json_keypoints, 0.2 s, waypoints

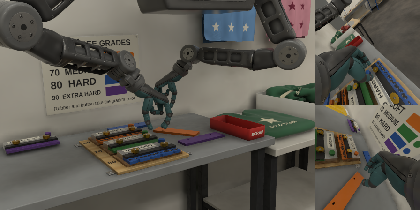R 287 -69 963, 1 0 -100, 69 72 0, 30, tips 15 24 124, 24 70 125, 6 70 125, -10 40 67. L 65 101 956, -1 0 -100, 16 99 0, 30, tips 15 -24 124, 24 -70 125, 7 -69 125, -10 -40 66. Base. Camera -815 616 1236, 84 -50 -21, -51 -86 -3
{"right": {"points": [286.4, -68.8, 1082.9, 269.7, -87.1, 962.8, 304.7, -50.9, 963.0], "thumb": [15.0, 24.2, 124.2], "index": [23.7, 69.5, 125.4], "middle": [6.0, 69.6, 125.3], "ring": [-9.8, 40.2, 66.5]}, "left": {"points": [66.4, 101.1, 1075.6, 69.0, 126.1, 955.6, 61.1, 76.3, 955.6], "thumb": [15.0, -24.2, 124.2], "index": [23.6, -69.7, 125.3], "middle": [6.6, -69.4, 125.4], "ring": [-10.0, -40.5, 65.8]}, "base": [0.0, 0.0, 0.000]}

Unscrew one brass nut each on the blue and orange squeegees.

{"right": {"points": [286.4, -69.0, 1082.9, 269.5, -87.6, 962.8, 304.9, -50.9, 963.0], "thumb": [15.0, 23.3, 124.5], "index": [23.7, 69.1, 125.5], "middle": [6.0, 69.3, 125.4], "ring": [-10.3, 40.2, 66.3]}, "left": {"points": [66.6, 101.5, 1075.4, 69.2, 126.5, 955.4, 61.3, 76.7, 955.5], "thumb": [15.1, -23.3, 124.5], "index": [23.7, -69.2, 125.5], "middle": [6.6, -69.6, 125.5], "ring": [-10.0, -40.5, 65.7]}, "base": [0.0, 1.3, 0.001]}
